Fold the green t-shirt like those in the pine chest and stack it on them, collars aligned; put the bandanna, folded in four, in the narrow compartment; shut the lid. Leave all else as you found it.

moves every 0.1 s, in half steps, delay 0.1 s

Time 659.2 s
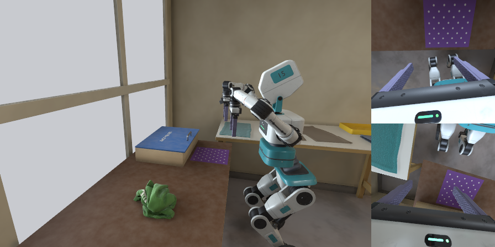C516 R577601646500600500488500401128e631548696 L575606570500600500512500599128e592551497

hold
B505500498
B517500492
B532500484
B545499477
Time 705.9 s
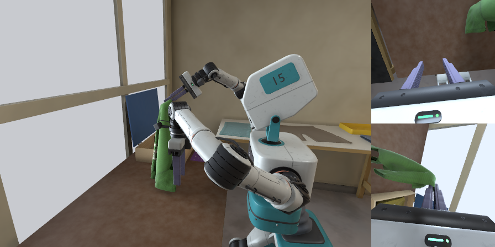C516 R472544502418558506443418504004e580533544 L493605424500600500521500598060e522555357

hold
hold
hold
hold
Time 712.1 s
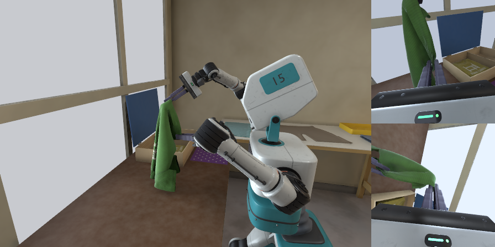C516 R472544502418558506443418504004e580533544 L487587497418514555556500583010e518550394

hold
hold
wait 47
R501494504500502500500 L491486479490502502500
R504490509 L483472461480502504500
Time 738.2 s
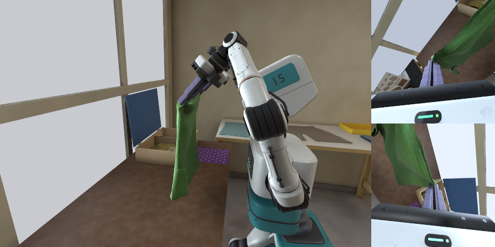C516 R511534504435574517445439558003e585531543 L494534436435575516567545559003e545531368

hold
hold
hold
hold
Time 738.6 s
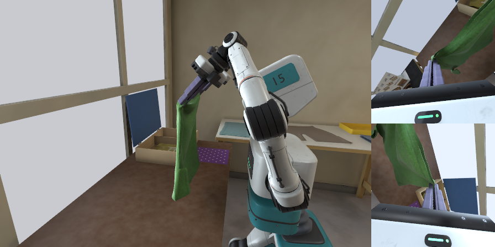C516 R511534504435574517445439558003e585531543 L494534436435575516567545559003e545531368

hold
hold
hold
hold
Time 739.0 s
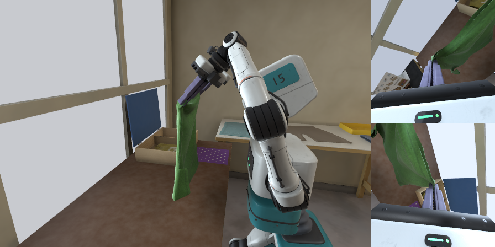C516 R511534504435574517445439558003e585531543 L494534436435575516567545559003e545531368

hold
hold
hold
hold
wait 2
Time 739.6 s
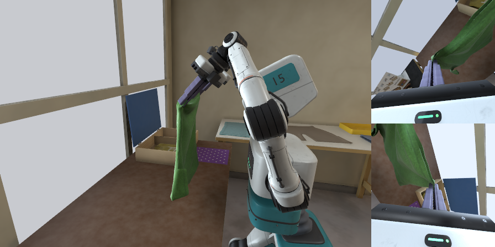C516 R511534504435574517445439558003e585531543 L494534436435575516567545559003e545531368

hold
hold
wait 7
R526508506499498494500 L526510504499500494500e510492500
R550518513499498488500 L549520509498500490500
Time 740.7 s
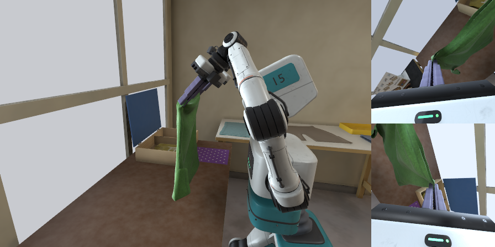C516 R511534504436575517445440558003e586531544 L494534436436575516567544559003e546530368

R557524518499498486500 L556524512495500489500
R553526515499498486500 L551526509495500487500
R548528512499496486500e519510520 L545528508496500484500
R546530512498496484500e519510520 L545530508496500484500
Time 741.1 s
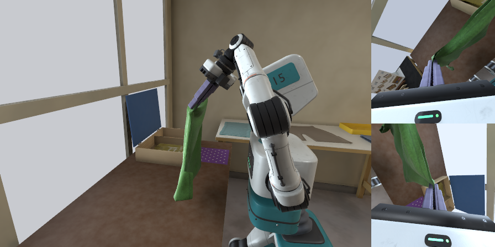C516 R522539508442580515439445557003e589533548 L505539439442580514570541558003e547529369

R542532513498498484500 L541532509497500486500
R538534512499498486500 L535534509497500486500
R533538511497498488500 L532538507497500488500
R531542511497498488500 L530542507498500490500
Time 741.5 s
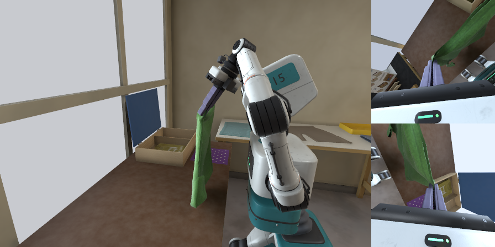C516 R531546510450586513432452556003e592536553 L513546440451586512574534558003e547529370

R530544514500496490500 L528544506498500490500e499502494
R527546512500496490500e514520526 L524546507498500490500
R520540508498498490500e510516518 L520540506498500490500
R513532503498498490500 L513532501498500490500
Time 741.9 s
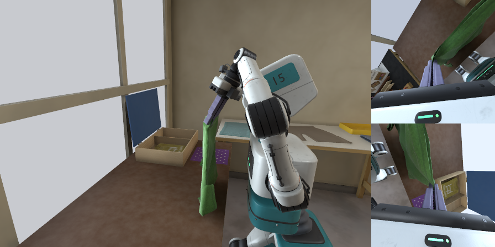C516 R538557513457590511427459555003e595541560 L520557442457590510577530557003e546530369

R505524497 L505524495
R497516488 L497516486
R490510476 L492512475
R486510464 L485510462
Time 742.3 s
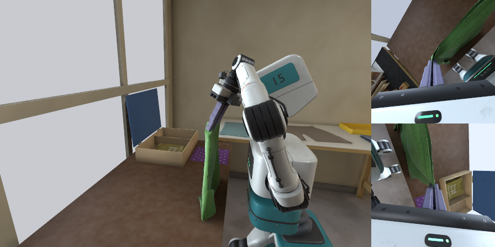C516 R539562513460591510426462555003e594542561 L521561441460591510577528557003e544532367

R479510453500500502500 L479508451500500502500
R473508445 L473506443e499524451
R467504438 L467504436e500528447
R465502436 L465504436e497530451
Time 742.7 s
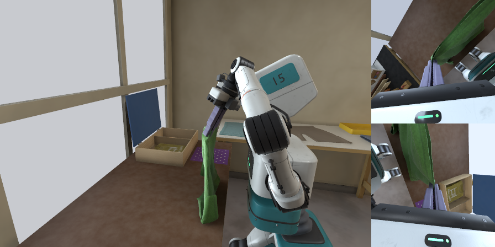C516 R535564503460591511426461555003e590538556 L517563431459591510577528557003e543536357

R476502458500498502500 L476502458
hold
hold
R500498502498500500500
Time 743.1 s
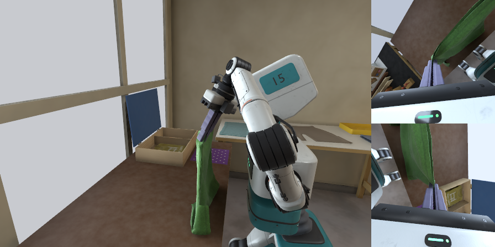C516 R530564494459591511426460554003e585535549 L512564422460591510577528557003e543541350

hold
hold
hold
hold
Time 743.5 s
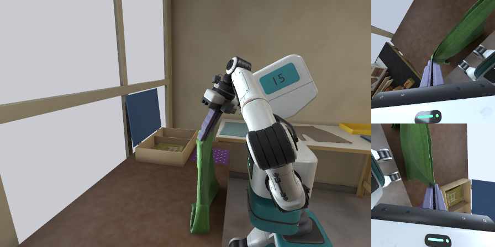C516 R530564494459591510426460554003e585535549 L512564422459591510577528557003e543541351

hold
hold
hold
hold
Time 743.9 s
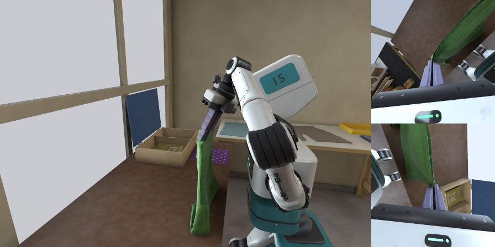C516 R530564494459591510426460554003e585535549 L512564422459591510577528557003e543541351

hold
hold
hold
hold
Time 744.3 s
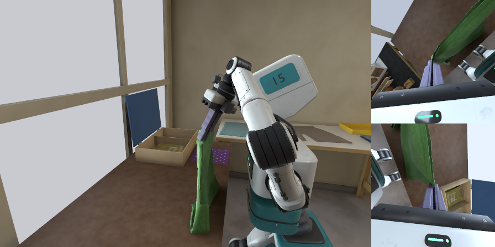C516 R530564494459591510426460554003e585535549 L512564422459591510577528557003e543541351

hold
hold
hold
hold
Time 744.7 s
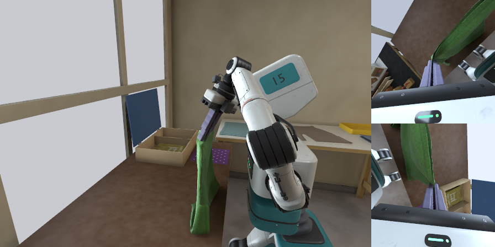C516 R530564494459591510426460554003e585535549 L512564422459591510577528557003e543541351

hold
hold
hold
hold
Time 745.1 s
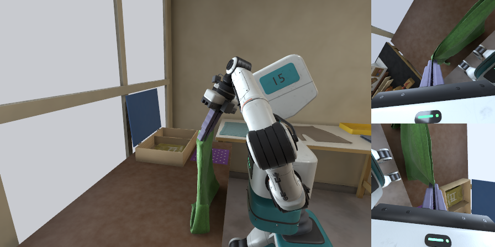C516 R530564494459591510426460554003e585535549 L512564422459591510577528557003e543541351

hold
hold
hold
hold
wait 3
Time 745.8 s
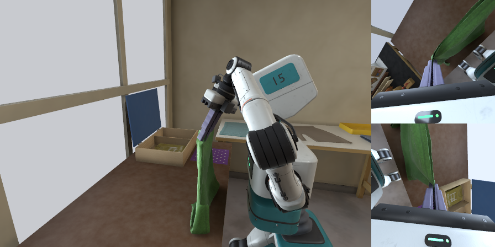C516 R530564494459591510426460554003e585535549 L512564422459591510577528557003e543541351

hold
hold
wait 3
R496512484 L493482485505496505500
R490526465 L488464472509490510500
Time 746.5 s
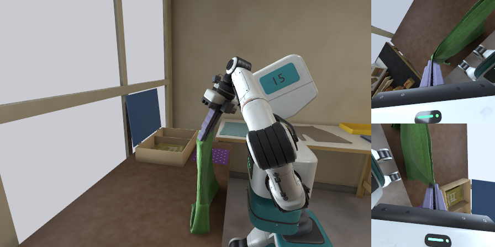C516 R530564494459591510426460554003e585535549 L512564422459591510577528557003e543541351

R486528456e486488474 L484460465509488510500
R484524458 L482464465509488510500
R484520458 L481468463510488510500
R482516457 L481474461510488510500
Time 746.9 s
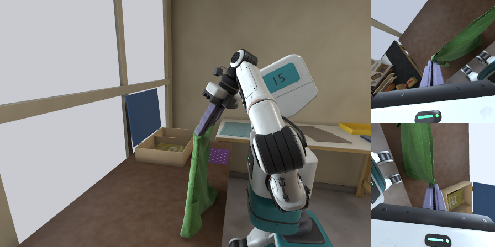C516 R527569486459591511426460554003e582532544 L509556415452587512570530565003e546542347

R482508455500498500500 L481482459506488509500
R481506453498496502500 L482486459503488505500e512510481
R479504453499494504500 L482488457503488503500e512510481
R479502453499494504500 L480490455503488505500e508512482
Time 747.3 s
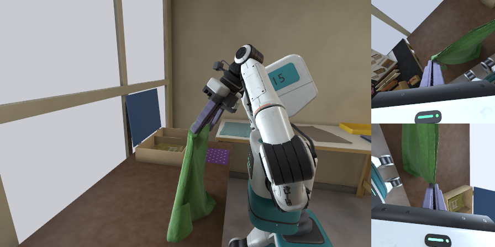C516 R523572476458590510426460554003e577531537 L505551406446583512562530572003e548545342

R477502452498494502500 L477492454503488505500e506514482
R474502450498494502500 L477492454503488503500
R472502451498494502500 L479492451503490503500
R472502451499496504500 L476492450503490505500
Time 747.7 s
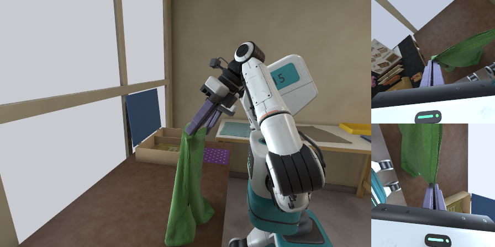C516 R518572465456590508424459551003e573530528 L500549396442581509554530578003e549548338

R472500449499496504500e488494456 L476494448503488505500
R472500451499494504500 L477496452503488503500
R483500471 L485498471
R496500491 L496500491
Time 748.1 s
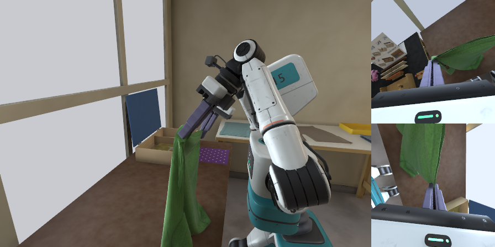C516 R512573454454588506424457548003e570529519 L495548385439579507547529583003e550552334

hold
hold
R500500500
hold
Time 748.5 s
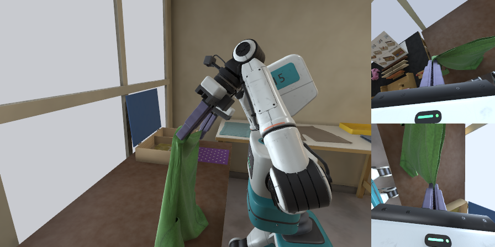C516 R512573452453588505424457548003e569529518 L495548384439579506546529584003e550552333

hold
hold
hold
hold
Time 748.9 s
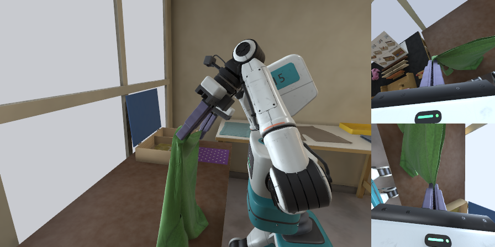C516 R512573452453588505424457548003e569529518 L495548384439579506546529584003e550552333

hold
hold
hold
hold
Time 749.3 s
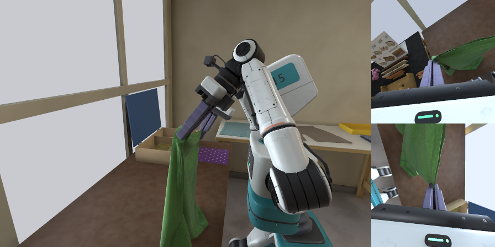C516 R512573452453588505424457548003e569529518 L495548384439579506546529584003e550552333

hold
hold
hold
hold
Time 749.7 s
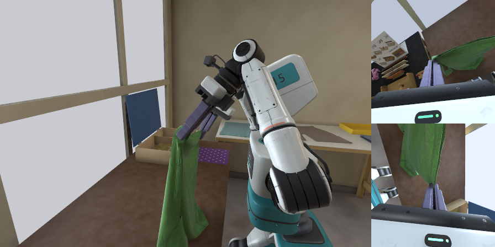C516 R512573452453588505424457548003e569529518 L495548384439579506546529584003e550552333

hold
R471500509 L475496508502498502500e499494506
R442500517500500502500 L450492515505496503500
R431500520500500502500 L443492519507496503500
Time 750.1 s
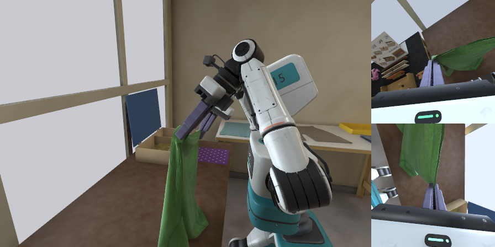C516 R510572453453588505424456548003e568529518 L493547384438579507546529584003e550552334

R435498519501500504500 L447494518507496503500
R437496518 L448492516507496503500
R435496521501500504500 L449494520505496503500
R431496522501500506500 L447494520505496505500
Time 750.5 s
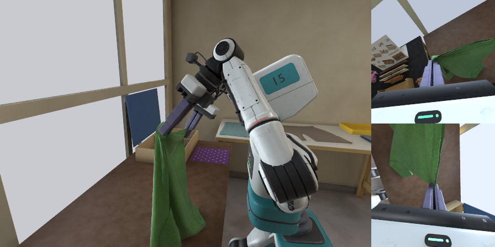C516 R495572457452587506424455548003e562533517 L481546388437577508543525587003e545550338

R427494523501500506500 L445494521507498505500
R427492523499500506500 L445496521507498505500e486492518
R429492522499500506500 L450496522505498505500
R445490521501498506500 L459494519505496505500
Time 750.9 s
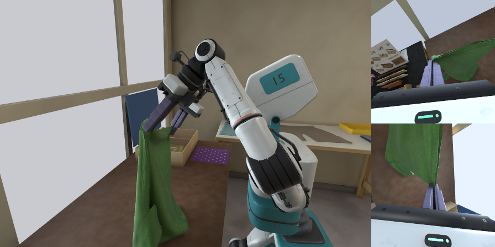C516 R479571462449586506426453548003e557537515 L468545392435576510540522589003e541548343

R463486517501500506500 L469494517505498505500
R483480514502502508500 L483494516503500505500
R497474513502502508500 L493492516501502504500
R504466518502502508500 L497492515499502504500
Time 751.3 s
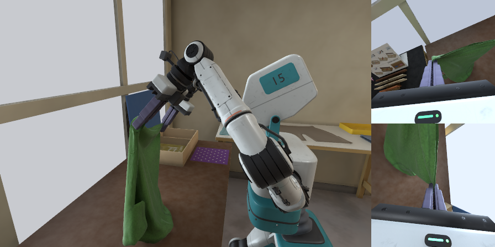C516 R470567466445583507429449548003e555538514 L461544397433573512539521590003e539547346

R505460523502504508500 L497494515499502504500
R506452527502504508500 L498494517
R509444529502504508500 L500492518500504502500
R511438532500504508500e528482504 L503492522498504502500
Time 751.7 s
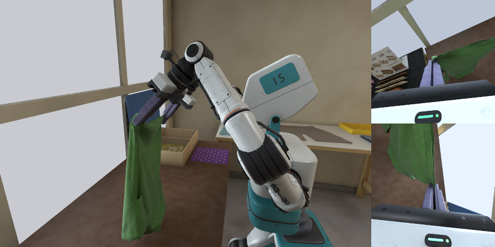C516 R471559471441580509433445549003e558536515 L460542400431572512539522589003e538546348

R511438530502502508500 L504492520498502502500
R507462521501502506500 L503494512
hold
R500500500
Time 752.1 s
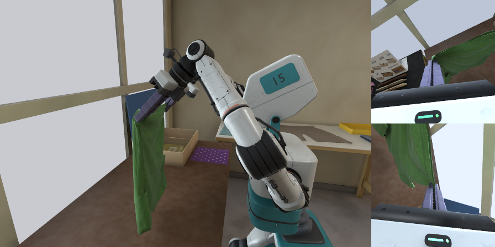C516 R473548477437577510437441550003e562533516 L461541404431571513541523588003e538545350

hold
hold
hold
hold
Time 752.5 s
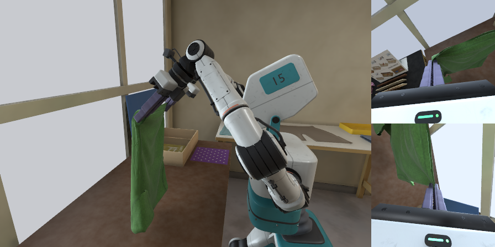C516 R473548477437577511437441550003e562533516 L461541404431571513541523588003e538545350

hold
hold
hold
hold
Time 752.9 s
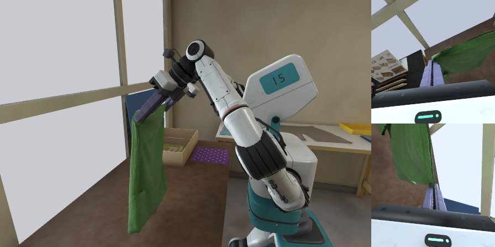C516 R473548477437577511437441550003e562533516 L461541404431571513541523588003e538545350

hold
hold
hold
hold
